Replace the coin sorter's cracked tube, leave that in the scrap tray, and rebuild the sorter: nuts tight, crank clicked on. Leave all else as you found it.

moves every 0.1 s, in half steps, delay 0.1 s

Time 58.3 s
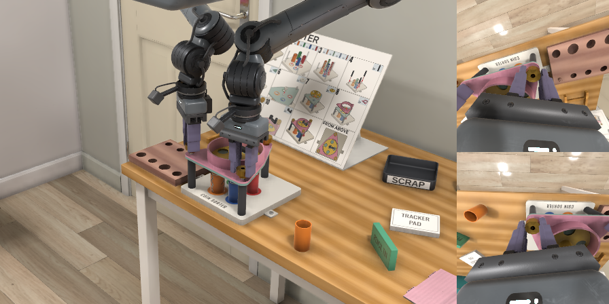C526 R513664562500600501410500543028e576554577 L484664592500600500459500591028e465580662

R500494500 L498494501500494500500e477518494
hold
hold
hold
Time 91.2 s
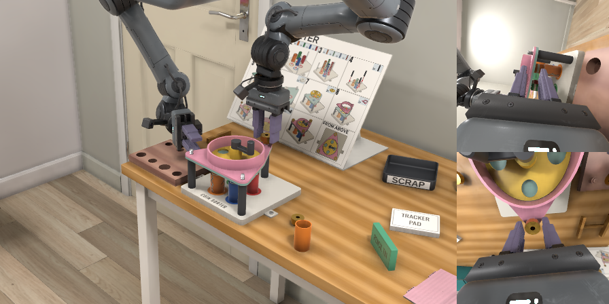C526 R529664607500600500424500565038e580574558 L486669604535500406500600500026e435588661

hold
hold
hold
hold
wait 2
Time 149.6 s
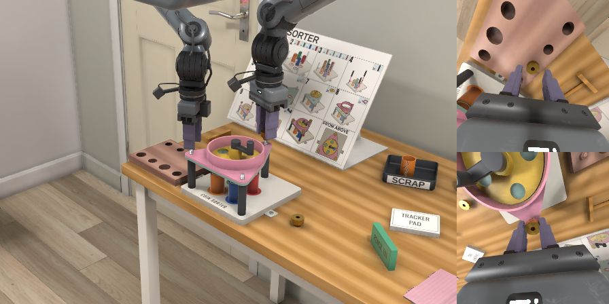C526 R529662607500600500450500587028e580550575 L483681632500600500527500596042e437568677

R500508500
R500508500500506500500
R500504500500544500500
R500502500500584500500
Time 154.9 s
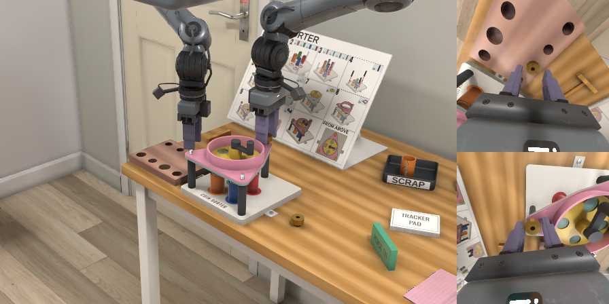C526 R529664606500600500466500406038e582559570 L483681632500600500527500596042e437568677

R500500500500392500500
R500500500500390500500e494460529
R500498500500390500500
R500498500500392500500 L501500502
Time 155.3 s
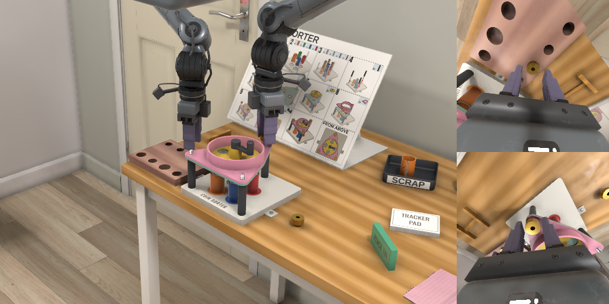C526 R529664607500600500547500412038e580551576 L483681632500600499527501596042e437569677

R500500500500392500500e492478515
R502500499500392500500e497490505
R500500500500392500500e499496502
R500500500500390500500e500500500
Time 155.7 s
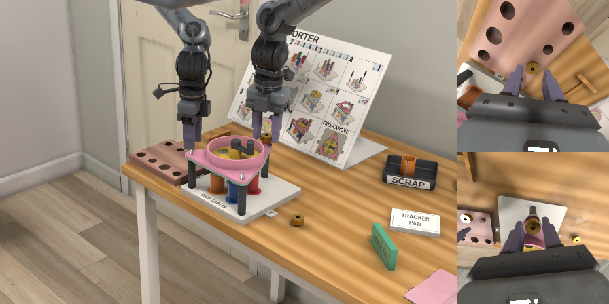C526 R529664606500600500597500476038e578547578 L483681632500600500527500596042e437568677

R500500500500390500500e501504498
R500500500500392500500e501504498
R500500500500392500500e499498502
R500500500500390500500e499496502
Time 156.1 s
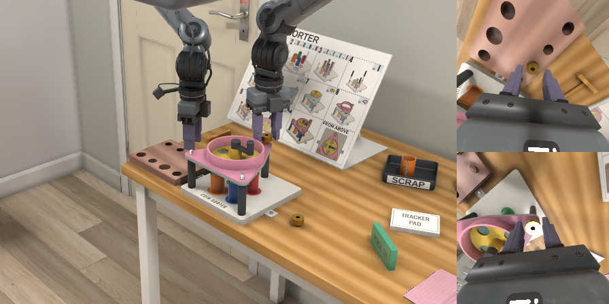C526 R529664606500600500583500556038e579547578 L483681632500600500527501596042e437568677

R500500500500390500500e500500500
R500500500500392500500e500500500
R500500500500392500500e500500500
R500500500500390500500
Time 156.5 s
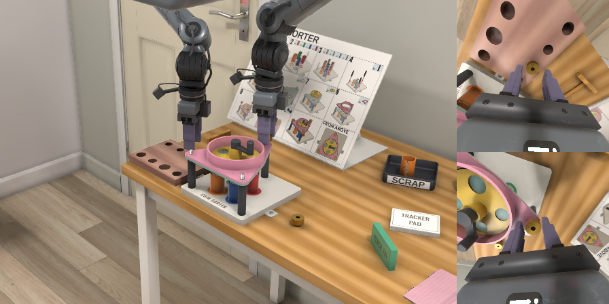C526 R529664606500600500514500599038e579547578 L483681632500600500527500596042e437568677

R500500500500392500500
R501500502500392500500
R500500500500390500500
R500498500500416500500
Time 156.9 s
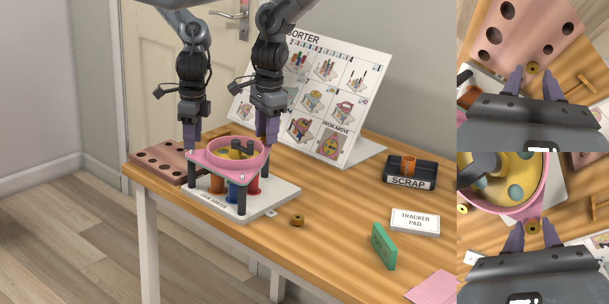C526 R529665607500600500436500576038e574539584 L483681632500600500527500596042e437568677

R500498500500462500500
hold
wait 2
R500500500500500500462
hold
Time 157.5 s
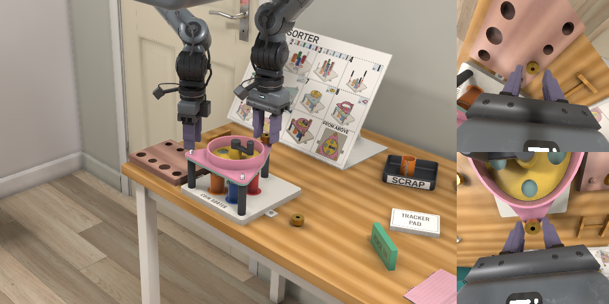C526 R529664606500600500423499564038e572537585 L483681632500600500527501596042e437568677

hold
hold
hold
hold
R500500500500524500500
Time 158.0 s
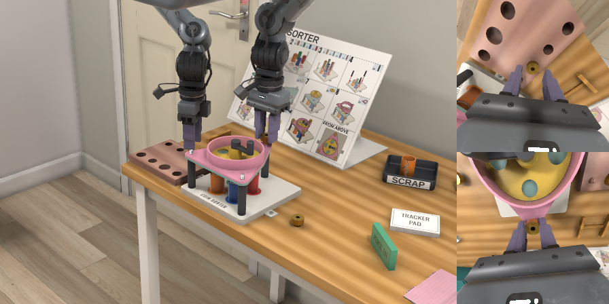C526 R529664606500600500424500564028e573537585 L483681632500600500527500596042e437568677

R500500500500570500500
R500500500500600500500
R500500500500608500500
R500500500500608500500
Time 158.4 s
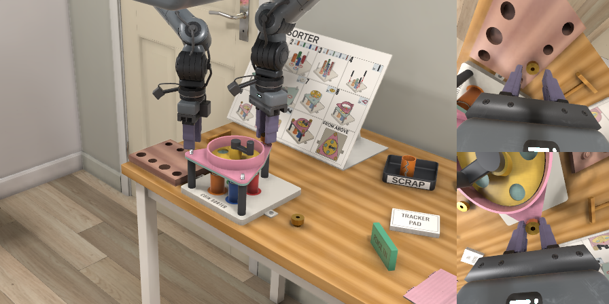C526 R529664607500600500480500598028e577544580 L482681632500600500527501596042e437568677

R500500500500608500500
R500500500500608500500
R500500500500610500500
R500500500500610500500
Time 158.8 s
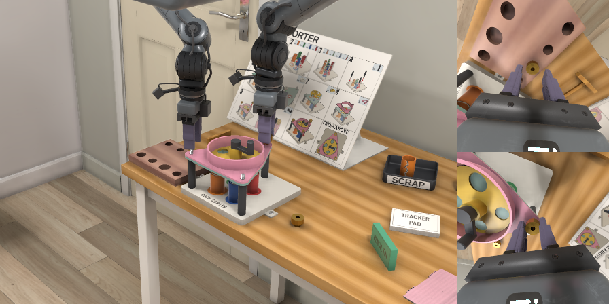C526 R529664607500600500550500587028e581553574 L482681632500600500527501596042e437568677

R500500500501608502500
R500500500501608502500
R500500500500608500500
R499502498500610500500
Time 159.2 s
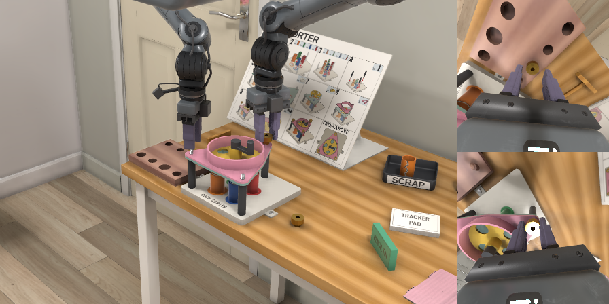C526 R529664607501600500598499521028e582562568 L482681632500600500527501596042e437568677

R499502498501610502500
R499502498500608500500
R498502499500608500500
R498502499500610500500e498520484
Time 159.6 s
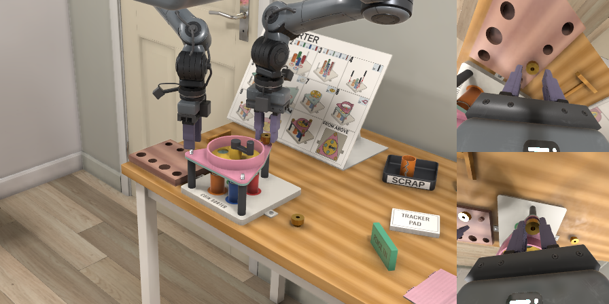C526 R529664607500600500581500441028e581569562 L483681632500600500527500596042e437568677

R498502499500610500500e500506494
R498502499500608500500e502498499
R498502501500608500500e499504496
R498502501500608500500e499504498
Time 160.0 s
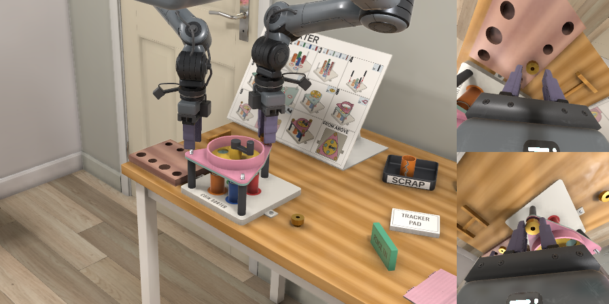C526 R529665607500600500510500401028e581570561 L483681632500600500527500596042e437568677

R498502501502608499500e499504498
R498502501500610500500e500500500
R498502501500610500500e501498502
R498502501500610500500e500500500
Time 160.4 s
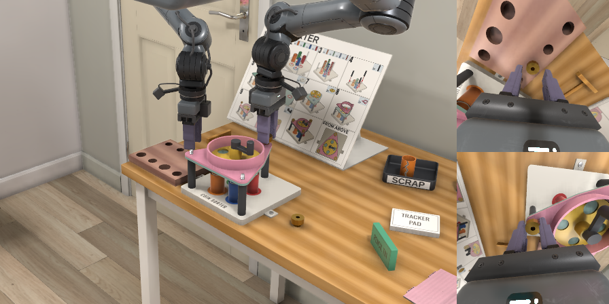C526 R529665606500600500426500433028e581570561 L483681632500600500527500596042e437568677

R498502501500608500500e499498502
R498502501500608500500e498502501
R498502501500610500500e499500502
R498502501500610500500
